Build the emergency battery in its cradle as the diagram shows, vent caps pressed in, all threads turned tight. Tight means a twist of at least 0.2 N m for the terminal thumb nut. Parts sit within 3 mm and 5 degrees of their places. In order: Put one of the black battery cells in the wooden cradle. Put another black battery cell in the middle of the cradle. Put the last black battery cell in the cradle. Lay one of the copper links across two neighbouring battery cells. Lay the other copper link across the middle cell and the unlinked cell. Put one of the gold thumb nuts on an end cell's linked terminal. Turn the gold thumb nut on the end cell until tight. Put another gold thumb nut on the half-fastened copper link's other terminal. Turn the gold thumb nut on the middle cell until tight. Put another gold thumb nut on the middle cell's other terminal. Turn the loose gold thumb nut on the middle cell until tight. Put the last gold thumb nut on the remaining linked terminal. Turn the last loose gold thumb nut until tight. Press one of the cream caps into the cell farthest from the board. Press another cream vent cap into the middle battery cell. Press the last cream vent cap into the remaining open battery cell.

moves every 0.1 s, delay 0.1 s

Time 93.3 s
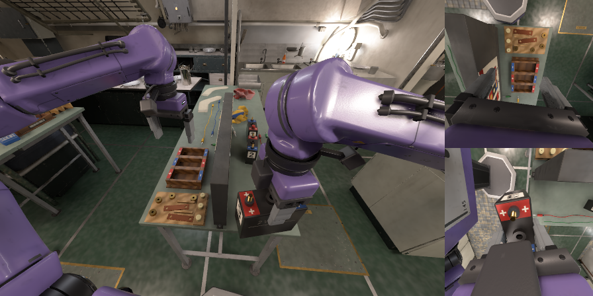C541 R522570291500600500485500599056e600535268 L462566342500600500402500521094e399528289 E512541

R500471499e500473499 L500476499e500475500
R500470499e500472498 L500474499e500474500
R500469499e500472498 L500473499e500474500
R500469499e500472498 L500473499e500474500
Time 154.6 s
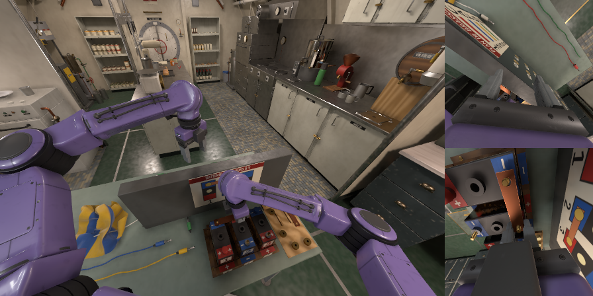C541 R514641318515599504472501596022e585597288 L473593352500600500565500576066e403551308 E512541

R501492500
R501484500
R500477501e500483505
R500477500
hold
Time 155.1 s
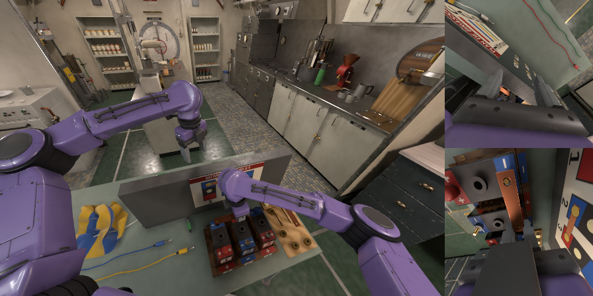C541 R515636318516599504472501596022e585592289 L473593352500600500565500576066e403550308 E512541

hold
hold
R500500500
hold
hold
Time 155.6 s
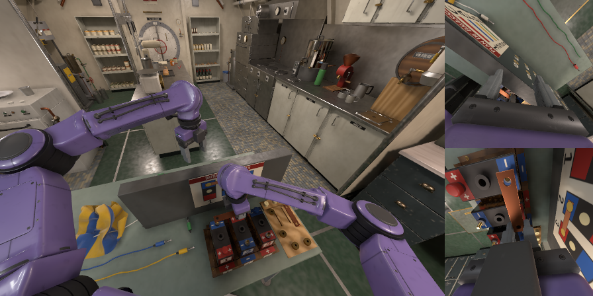C541 R514634318516599504472501596022e585591289 L473593352500600500565500576066e403551308 E512541

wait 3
R500502500500499501500
R500504500
R500507500501498501500
R500508500501499501500
R500510499
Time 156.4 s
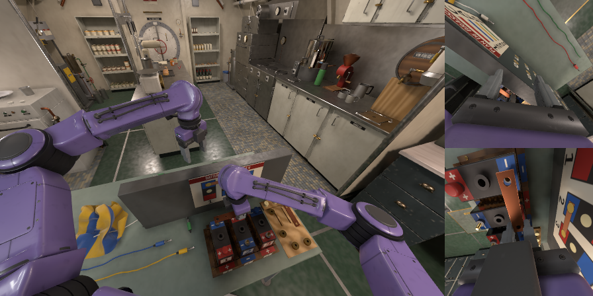C541 R514636318515599504470500596022e585593289 L473593352500600500565500576066e403551308 E512541

R500512499
R500513499e498512497
R500512500e498512497
R500508500
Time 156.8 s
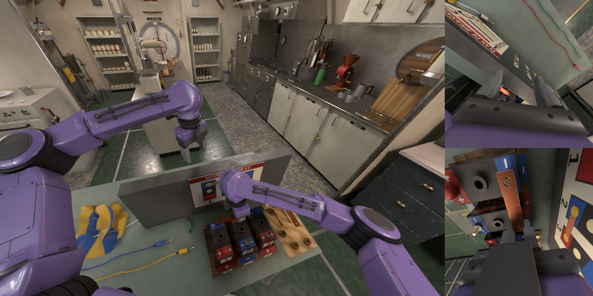C541 R514639317514599505471500596022e585595288 L473593352500600500565500576066e403551308 E512541

hold
hold
hold
R500500500500500500512
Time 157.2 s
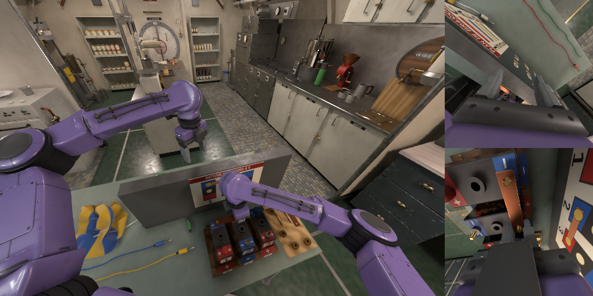C541 R514641317514599505470500596022e585598287 L473593352500600500565500576066e403550308 E512541

hold
hold
hold
R500497500
R501483500
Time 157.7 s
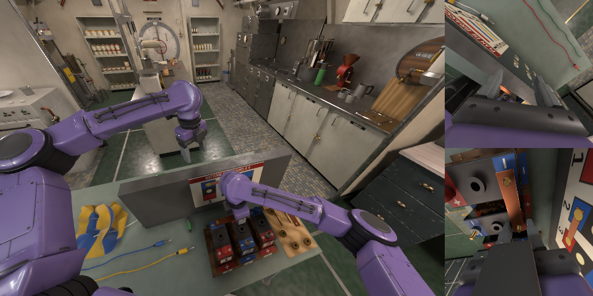C541 R514641318514599505470500596034e585597287 L473593352500600500565500576066e403551308 E512541

R502468500500501500500e504475506
R510461501500507501500e510469504
R520466501501514502506e519472498
R537480503502526503500e533480488
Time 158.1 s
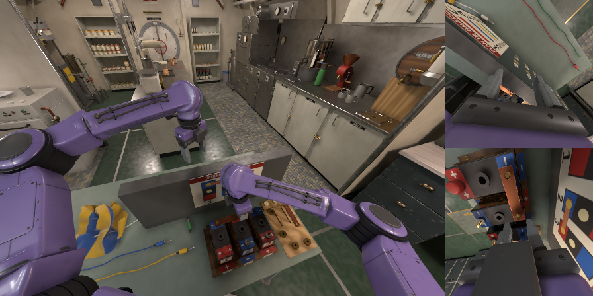C541 R517630318514599504477499597040e588589288 L473593352500600500565500576066e403551308 E512541

R551493505503536504500e544489478
R562503506504543505500e549497469
R566508507504546505500e551500462
R567511507503547505500e548502458
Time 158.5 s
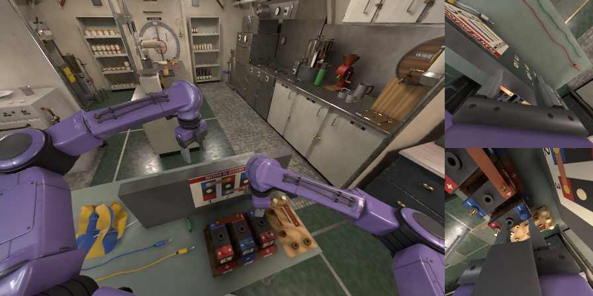C541 R536629320510599503524494597040e604586279 L473593352500600500565500576066e402551308 E512541

R566513507502547505500e541502458
R565517506501546505500e535504458
R564521506501545504500e530504459
R561528506501543504500e524506462
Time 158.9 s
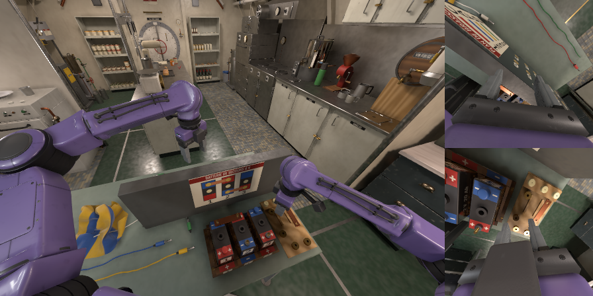C541 R559635322504600501572496569040e618588264 L473593352500600500565500576066e403551308 E512541

R557535506500540504500e519509465
R548544505500534503500
R537550504500527502500
R522549502500516501500
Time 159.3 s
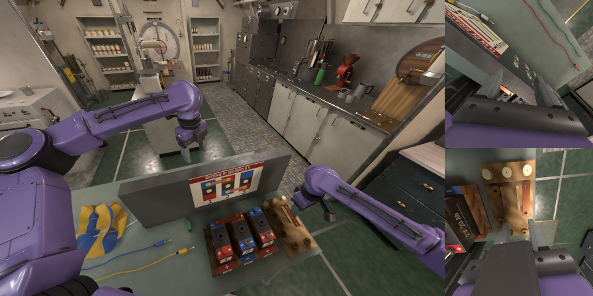C541 R577649324500600500595500531040e623591254 L473593352500600500565500576066e402551308 E512541

R511541501
R503525500500502500500
R500511500
Re499504499
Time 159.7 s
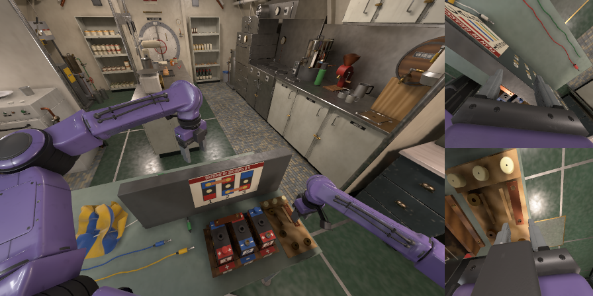C541 R580659324500600500597500525040e623594253 L473593352500600500565500576066e402551308 E512541

hold
hold
hold
hold
R501510495
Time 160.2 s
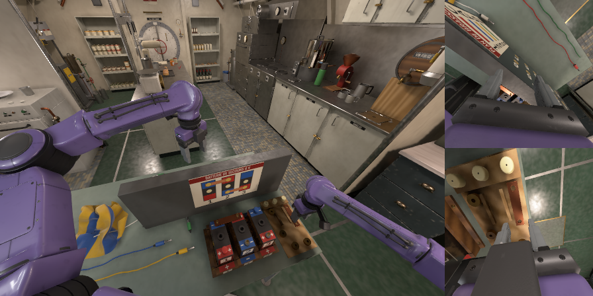C541 R580660324500600500597500525040e622595252 L473593352500600500565500576066e402551308 E512541

R503520490
R504527488
R504526491
R502518495
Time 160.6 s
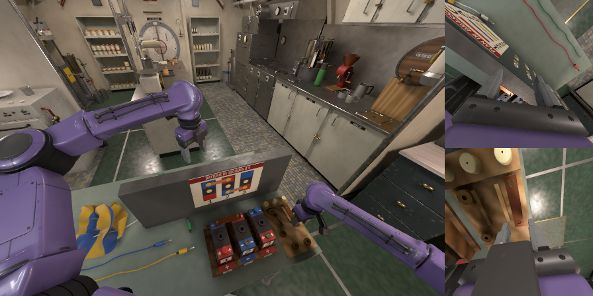C541 R581666321500600500597500525040e623596251 L473593352500600500565500576066e403551308 E512541

R501510498500500500469
hold
hold
hold
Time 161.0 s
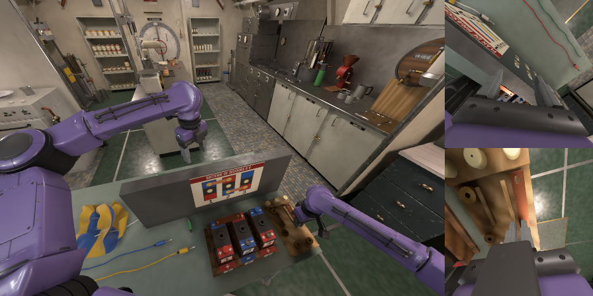C541 R581667321499600501597501525009e624596250 L473593352500600501565499576066e404551309 E512541

R504507499
R504494499e500500500
R504477499498497498500e503493499
R500457499499485499500e504487500
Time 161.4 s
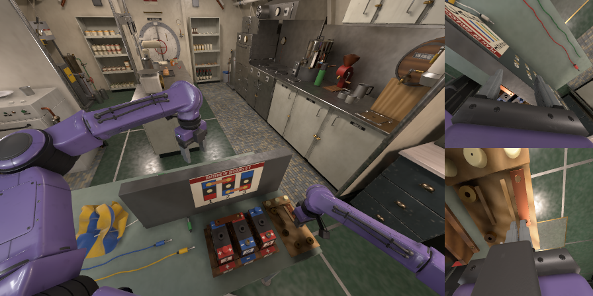C541 R581667320499600500597501525008e624596250 L473593352500600500565500576066e403551308 E512541

R494442497500471499500e505481501
R485438492500461499500e504482502
R476440489500457499500e502483506
R468447486499456500500e499487510
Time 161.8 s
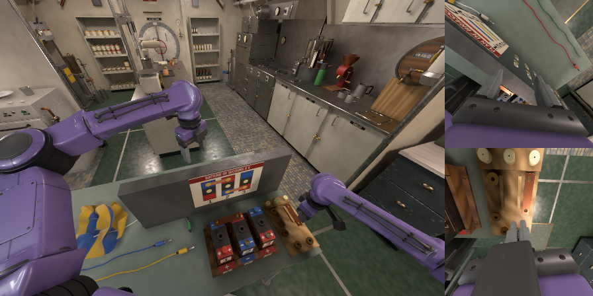C541 R577645319500600501580499561008e625590250 L473593352500600500565500576066e403551308 E512541

R461454482499456500500e496487515
R454460479499455500500e493492519
R449465476500455500500
R446470475500456500500
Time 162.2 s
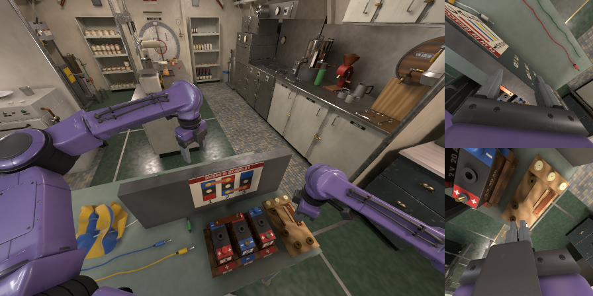C541 R562630312500600501537499593008e623586255 L473593352500600500565500576066e402551308 E512541

R446476475499457500500
R450487476499460500500e481501530
R457499479499465500500e481508526
R470513485500472501500e485518515
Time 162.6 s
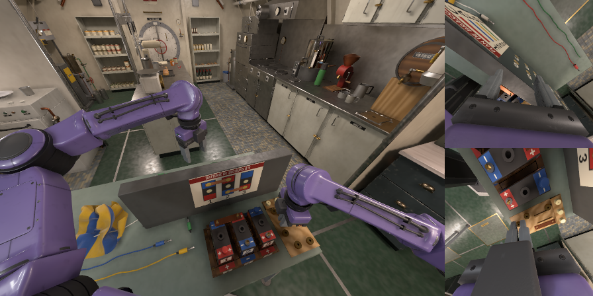C541 R546624304501600500494500600008e619584263 L473593352500600500565500576066e403551308 E512541

R482522491500479501500e490522506
R493522496500488501500e495520499
R498516499e497514498
R500508500500499500500
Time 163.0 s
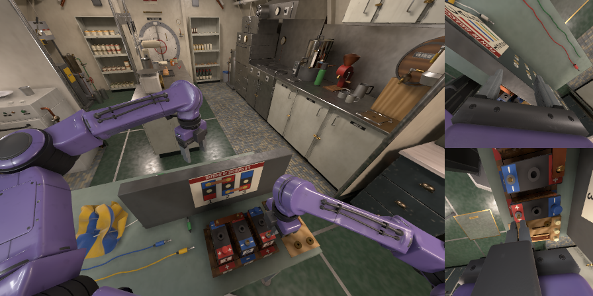C541 R540631301500600500470500595008e615592267 L473593352500600500565500576066e403550308 E512541

hold
hold
hold
hold
hold
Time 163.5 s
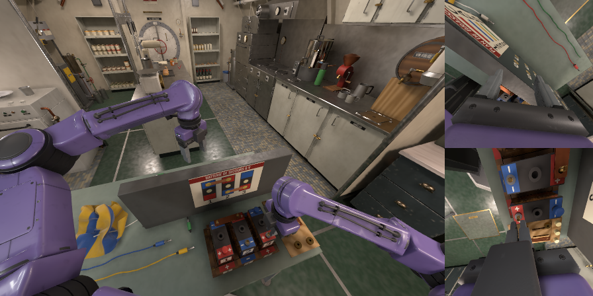C541 R540632301500600500470500595008e615593267 L473593352500600500565500576066e403550308 E512541

hold
R506493503500508500533
R513488506500517500500
R528491512500529500500
R540502517500537500500e517492477
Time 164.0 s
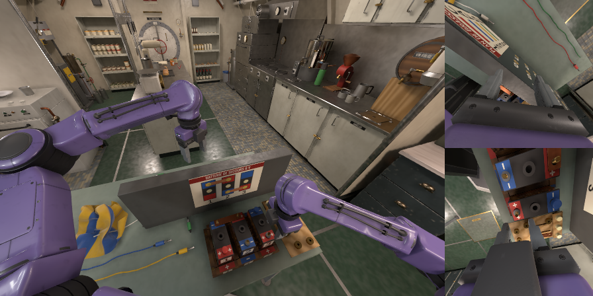C541 R544629303500600500486500599041e617589265 L473593352500600500565500576066e403550308 E512541

R550513522500543500500e518499471
R553521524500546500500e516502471
R553526524500548500500e513504473
R552529523500548500500
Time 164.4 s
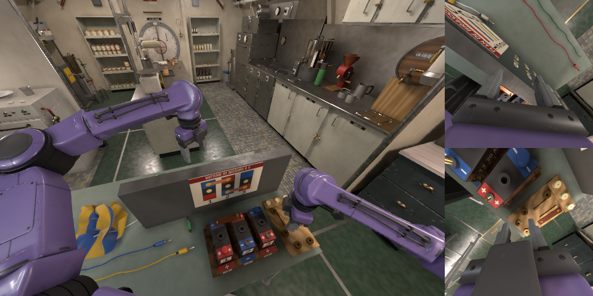C541 R559634310500600500533500595041e622589257 L473593352500600500565500576066e402551308 E512541

R550532522500548500500
R547536521500548499500
R541542518500548499500e502509490
R533546515500545499500e499513494
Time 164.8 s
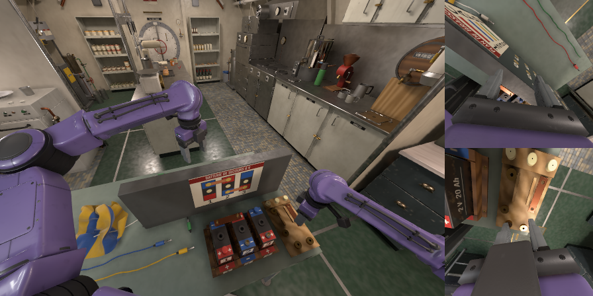C541 R578647319500600499584500555041e625590250 L473593352500600500565500576066e402551308 E512541

R521543509501534500500e498514496
R510535505501521500500e498510498
R502521501e498508499
Re499503500
